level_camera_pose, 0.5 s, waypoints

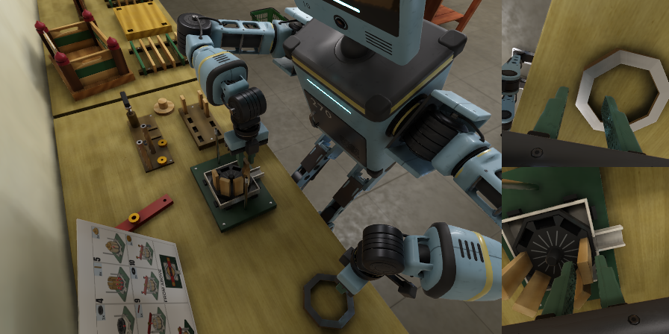R 3 632 513, 0 100 -1, 89 1 46, 24. L 255 690 189, 0 100 0, -77 0 -64, 40. Base. Camera 1566, 2 79 61, 100 -3 0
R501658378500600499589501546024 L564672297500600500423500436040 B500500500

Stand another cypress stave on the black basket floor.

R500655379500600499589501546024
